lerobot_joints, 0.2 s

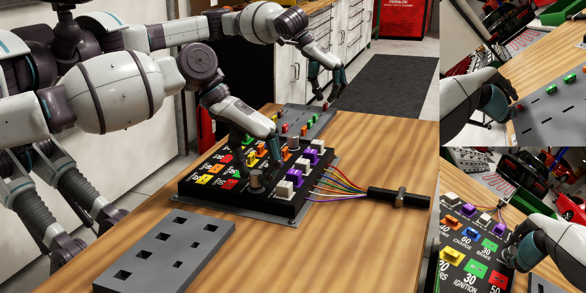R joints 128 43 -83 103 -118 75 -124, 843 -120 77, 2 0 -100, 99 11 2, 25, tips 21 34 153, 35 80 155, 8 80 155. L joints 131 77 -87 107 69 -65 40, 766 476 67, 4 1 -100, -99 -10 -5, 15, tips 21 -40 153, 34 -76 154, 9 -76 154. Torso joints 272. Base. Camera 1289 -915 525, -51 76 -39, 84 54 -4
{"right_j1.pos": 128.4, "right_j2.pos": 43.2, "right_j3.pos": -83.2, "right_j4.pos": 102.6, "right_j5.pos": -118.1, "right_j6.pos": 75.0, "right_j7.pos": -124.3, "right_grip.pos": 21, "right_thumb_x.pos": 21.1, "right_thumb_y.pos": 34.5, "right_thumb_z.pos": 152.8, "right_index_x.pos": 34.6, "right_index_y.pos": 79.9, "right_index_z.pos": 154.6, "right_middle_x.pos": 8.4, "right_middle_y.pos": 79.8, "right_middle_z.pos": 154.6, "left_j1.pos": 130.8, "left_j2.pos": 77.4, "left_j3.pos": -87.0, "left_j4.pos": 106.9, "left_j5.pos": 68.7, "left_j6.pos": -64.8, "left_j7.pos": 39.7, "left_grip.pos": 13, "left_thumb_x.pos": 21.0, "left_thumb_y.pos": -40.3, "left_thumb_z.pos": 153.1, "left_index_x.pos": 33.8, "left_index_y.pos": -75.7, "left_index_z.pos": 154.2, "left_middle_x.pos": 9.0, "left_middle_y.pos": -75.9, "left_middle_z.pos": 154.2, "t1.pos": 272.0, "forward.pos": 0.0, "left.pos": 0.0, "turn_left.pos": 0.0}

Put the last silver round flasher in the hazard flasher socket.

{"right_j1.pos": 129.6, "right_j2.pos": 42.8, "right_j3.pos": -82.4, "right_j4.pos": 101.9, "right_j5.pos": -116.8, "right_j6.pos": 76.1, "right_j7.pos": -125.1, "right_grip.pos": 31, "right_thumb_x.pos": 21.1, "right_thumb_y.pos": 28.5, "right_thumb_z.pos": 152.8, "right_index_x.pos": 33.6, "right_index_y.pos": 86.6, "right_index_z.pos": 154.5, "right_middle_x.pos": 8.4, "right_middle_y.pos": 87.0, "right_middle_z.pos": 154.6, "left_j1.pos": 130.8, "left_j2.pos": 77.4, "left_j3.pos": -87.0, "left_j4.pos": 106.9, "left_j5.pos": 68.7, "left_j6.pos": -64.8, "left_j7.pos": 39.7, "left_grip.pos": 13, "left_thumb_x.pos": 21.1, "left_thumb_y.pos": -40.1, "left_thumb_z.pos": 153.2, "left_index_x.pos": 33.8, "left_index_y.pos": -75.8, "left_index_z.pos": 154.2, "left_middle_x.pos": 9.0, "left_middle_y.pos": -75.8, "left_middle_z.pos": 154.3, "t1.pos": 272.0, "forward.pos": 0.0, "left.pos": 0.1, "turn_left.pos": 0.0}
